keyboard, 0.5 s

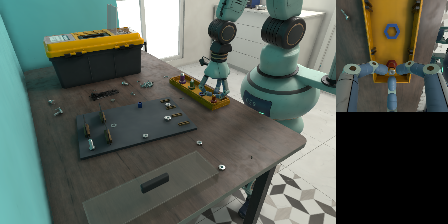R 182 418 784, 0 100 1, 100 0 4, 19, tips 0 -17 132, 15 9 133, -15 9 133. Base. Camera 453, -1 53 85, 100 1 0

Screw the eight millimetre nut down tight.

> q2 x9 thumb 0 5 1 index -4 -2 0 middle 4 -3 0
